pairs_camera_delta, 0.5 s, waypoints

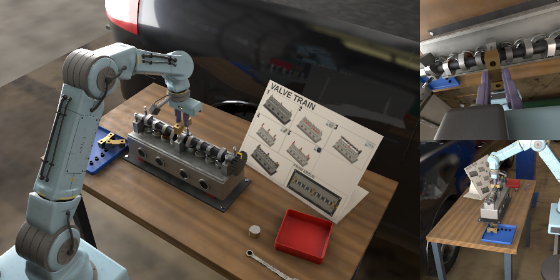R -95 -65 1345, 1 77 64, 82 36 -45, 19. Base. Camera 1030, 0 -77 -64

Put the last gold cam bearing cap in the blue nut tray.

position x=-11 y=-19 z=-10 grip=-19 | base forward=+0 left=+0 turn_left=+0.0
